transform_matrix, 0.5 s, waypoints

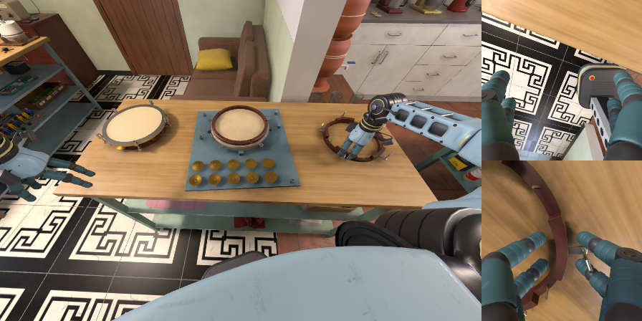R 385 -564 32, 0 0 -100, -57 82 0, 34, tips 19 -25 131, 19 25 131, -19 25 131, -19 -25 131. L 461 386 152, 0 0 -100, 0 -100 0, 112, tips 19 66 131, 19 -66 131, -19 -66 131, -19 66 131. Base. Head -18 54. Camera 122 -23 549, 55 -17 -82, -30 -95 0
right matrix: -0.824 -0.567 -0.001 0.385 -0.567 0.824 0.002 -0.564 -0.001 0.002 -1.000 0.032; gripper: 0.034; thumb: 0.019 -0.025 0.131; index: 0.019 0.025 0.131; middle: -0.019 0.025 0.131; ring: -0.019 -0.025 0.131
left matrix: 1.000 0.000 -0.002 0.461 0.000 -1.000 0.001 0.386 -0.002 -0.001 -1.000 0.152; gripper: 0.112; thumb: 0.019 0.066 0.131; index: 0.019 -0.066 0.131; middle: -0.019 -0.066 0.131; ring: -0.019 0.066 0.131
base: 0.000 0.000 0.000
head: -0.307 0.951

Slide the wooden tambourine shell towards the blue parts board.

right matrix: -0.825 -0.566 0.003 0.384 -0.566 0.825 0.000 -0.565 -0.003 -0.002 -1.000 0.026; gripper: 0.020; thumb: 0.019 -0.016 0.131; index: 0.019 0.016 0.131; middle: -0.019 0.016 0.131; ring: -0.019 -0.016 0.131
left matrix: 1.000 0.000 -0.003 0.461 0.000 -1.000 0.001 0.386 -0.003 -0.001 -1.000 0.152
